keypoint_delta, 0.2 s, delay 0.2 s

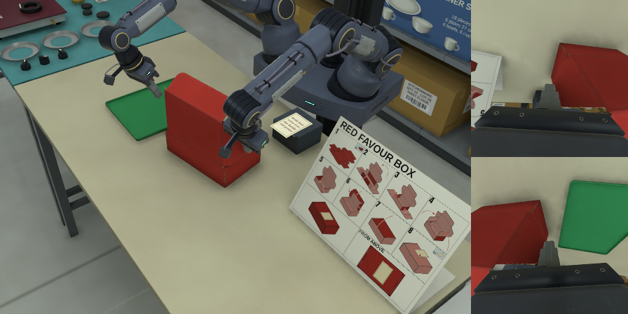R -228 875 1272, 43 89 14, -66 20 73, 0. L 47 876 1022, 10 89 44, -78 -20 59, 0. Base. Camera 1052, 1 67 75, 100 -1 0

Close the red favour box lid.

R521509486515489506516490507 L486509520500489517507492513 B500500500
